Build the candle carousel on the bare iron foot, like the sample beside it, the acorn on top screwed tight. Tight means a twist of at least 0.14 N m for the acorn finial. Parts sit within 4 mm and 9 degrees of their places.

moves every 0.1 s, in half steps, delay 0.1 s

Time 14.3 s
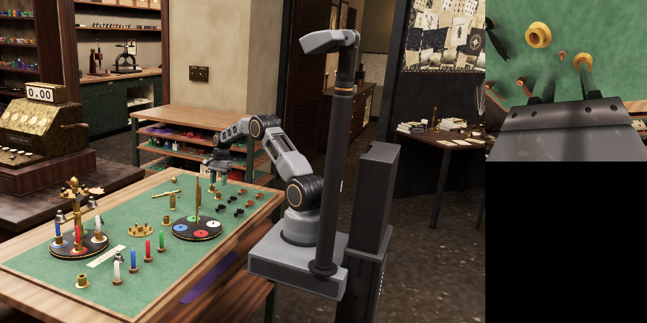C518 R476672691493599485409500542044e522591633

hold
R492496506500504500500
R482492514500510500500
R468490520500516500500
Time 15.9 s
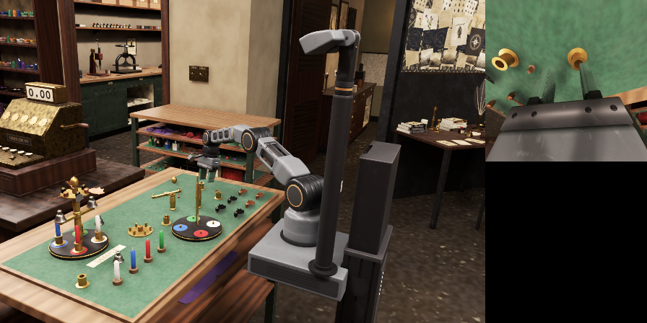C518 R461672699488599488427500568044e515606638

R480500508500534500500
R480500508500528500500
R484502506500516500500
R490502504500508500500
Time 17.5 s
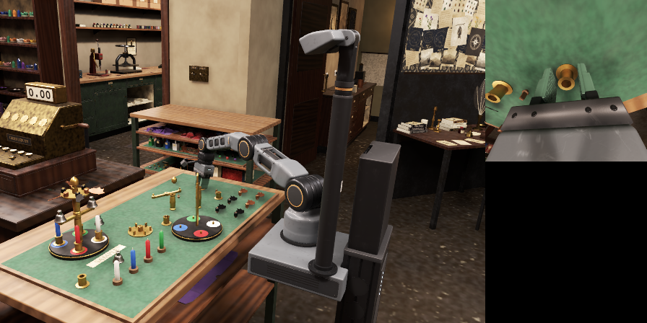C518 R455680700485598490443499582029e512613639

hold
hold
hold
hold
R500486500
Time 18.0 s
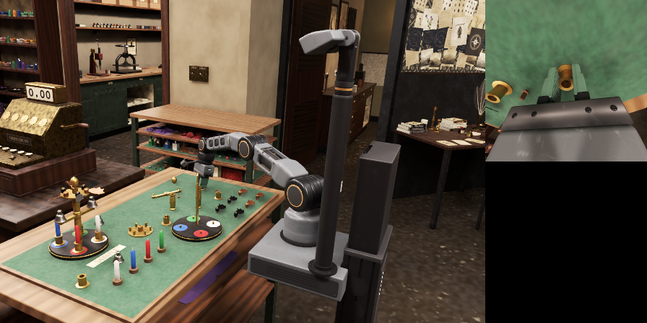C518 R455680700485598490443499582022e512613639

R498472498
R494458486500498500500
R486452472500494500500
R476446446500490500500
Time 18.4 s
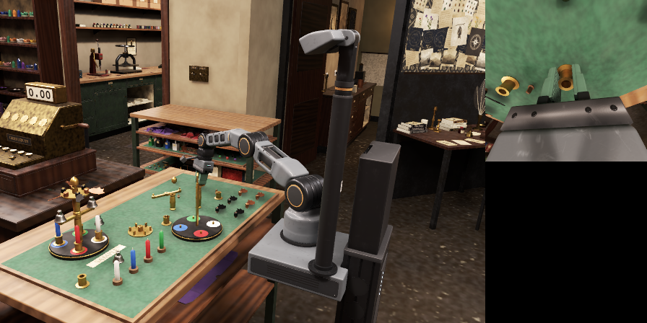C518 R454672697485598490441499581022e512607636

R470446424500488500500
R465452408500486500500
R467462402500484500500
R473470398500482500500
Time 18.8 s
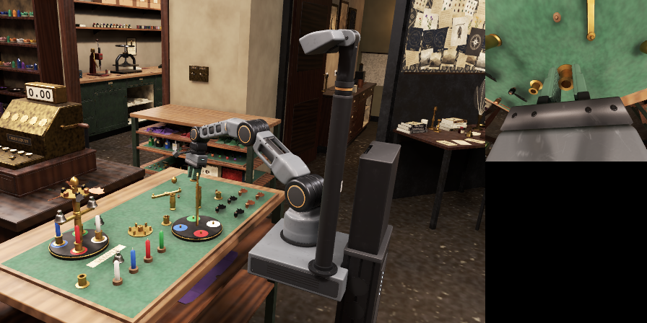C518 R446662678486598489433499574022e511592625

R479478396500480500500
R485486394498480500500
R491494392498480498500
R499500392500480500500
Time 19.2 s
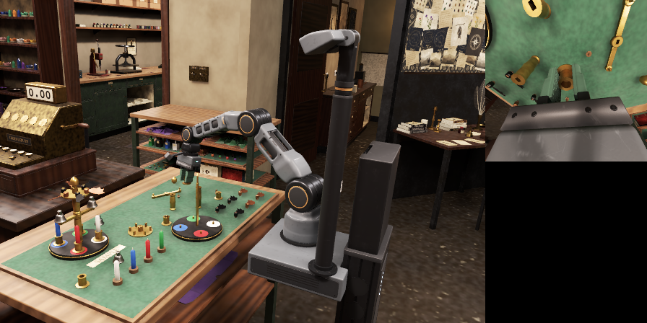C518 R443659655488598487423499564022e512581613

R507508392500480500500
R517516396500480500500
R525522398498480500500
R533528402498484500500
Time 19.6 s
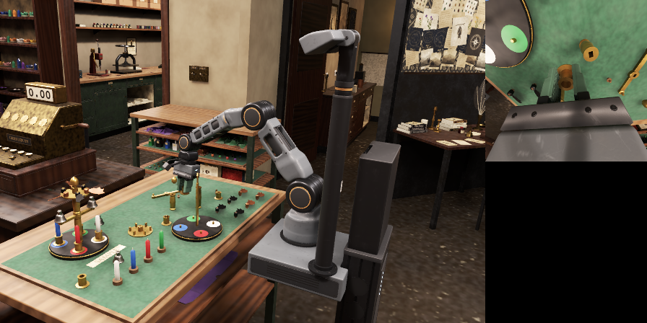C518 R446662632490598486414498551022e515572602

R539534410500486500500
R542534424500490500500
R538530440500492498500
R530522458
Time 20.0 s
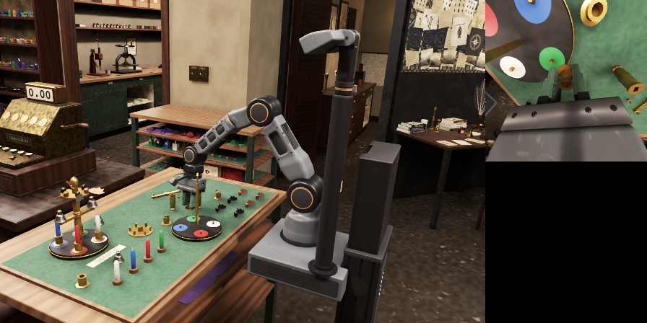C518 R454669615491599485410499544022e519568595

R520516472
R510508488
hold
hold
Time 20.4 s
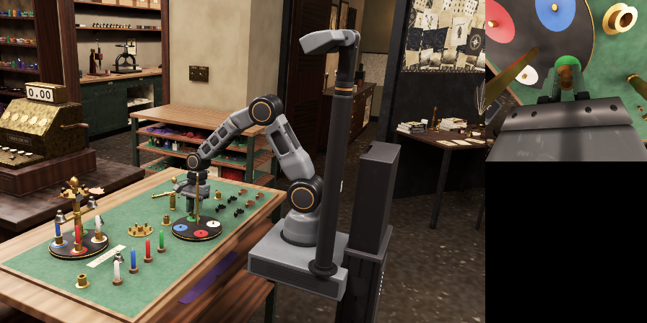C518 R457672611492599485410499544022e520567594

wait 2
R500500500500500502500
R500502500
R500504500
R500506502
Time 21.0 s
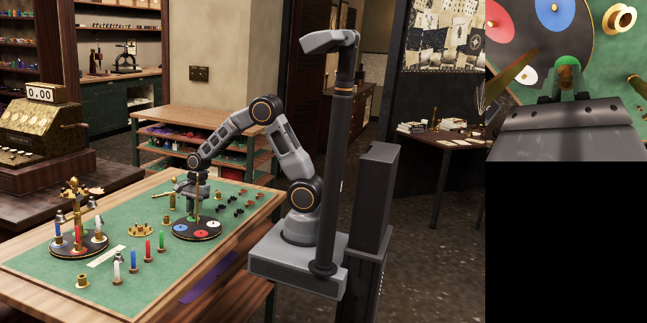C518 R457672611491598485410498544022e520567594

R500506500
R500508500502500502500
R500510500
R500512500500500500500
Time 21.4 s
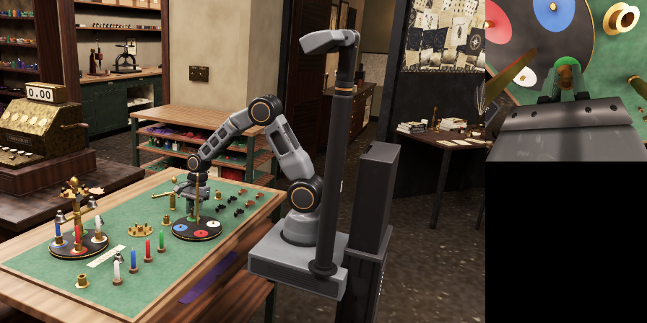C518 R457674611490598486410497544022e519568594

R502512502
R502508502
R502504502500500500513
hold
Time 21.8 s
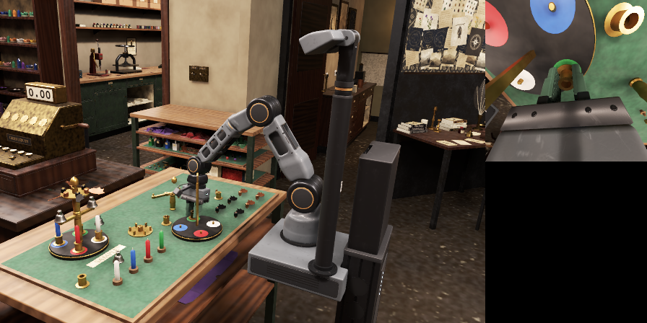C518 R457676611490598485410497544022e518568595

hold
hold
hold
hold
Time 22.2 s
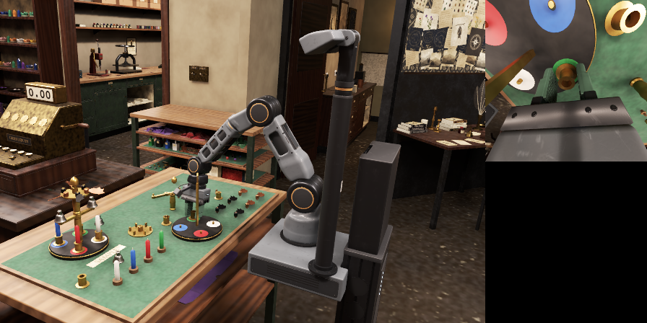C518 R457676611490598485410497544035e518568595

hold
hold
R502488502
R504474504
R506462508500502500500
